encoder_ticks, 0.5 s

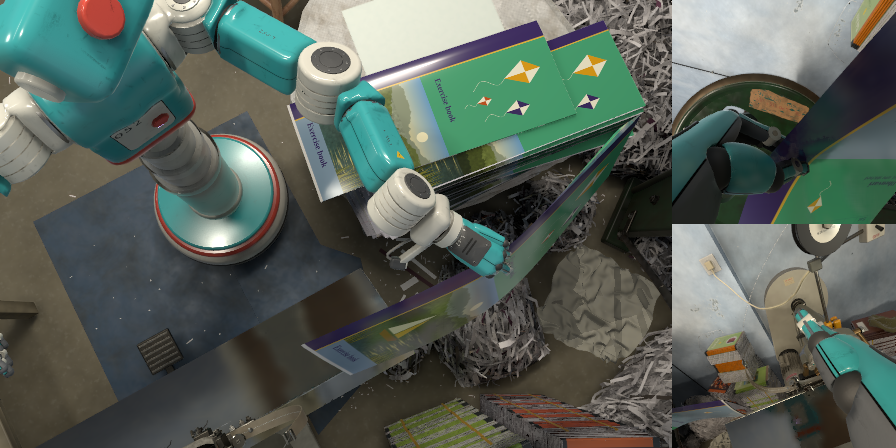R joints 128 72 -52 120 -90 89 -55, 293 -176 1240, 59 74 -32, 74 -66 -14, 20, tips 37 69 49, 17 95 64, 3 102 67, -12 97 63, -27 82 56. L joints 102 27 -67 48 27 -62 26, 563 253 1089, 39 44 -81, -88 -10 -47, 0, tips 10 -23 83, 17 -32 83, 4 -34 84, -6 -28 37, -14 -28 33. Torso joints 312. Camera 489 52 1814, -12 10 -99, 61 79 0
3506,2865,1460,3414,1018,3063,1427,20,37,69,49,17,95,64,3,102,67,-12,97,63,-27,82,56,3207,2354,1287,2590,2357,1344,2344,0,10,-23,83,17,-32,83,4,-34,84,-6,-28,37,-14,-28,33,312

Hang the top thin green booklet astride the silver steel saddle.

3506,2866,1460,3415,1019,3063,1428,19,37,69,49,18,94,64,3,102,67,-12,97,63,-27,82,55,3192,2351,1278,2597,2336,1350,2357,0,19,-67,45,5,-11,68,1,-13,65,-6,-29,37,-14,-28,33,312
